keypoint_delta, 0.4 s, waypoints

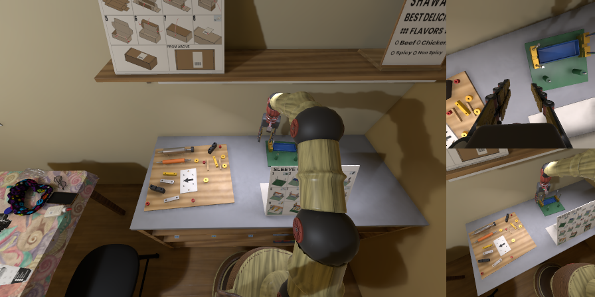R 254 756 662, 1 100 4, 97 0 -26, 51. Base. Camera 932, 0 79 61, 100 0 0

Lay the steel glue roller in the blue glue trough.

R365511434499495539498503484 B500500500
